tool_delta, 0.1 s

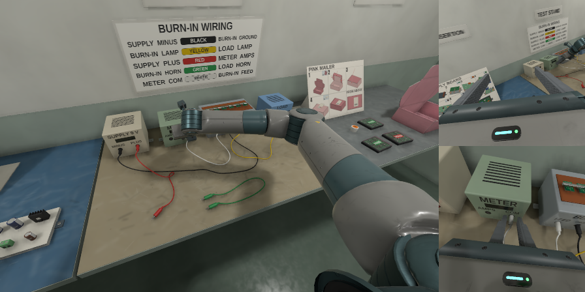R -146 483 639, -24 71 66, 94 0 35, 29. L -626 216 82, 4 7 100, 99 11 -5, 128. Base. Head -22 40. Camera 542, 0 65 76, 100 0 0

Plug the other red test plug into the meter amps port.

R509499468 L500500500500500500500 B500500500
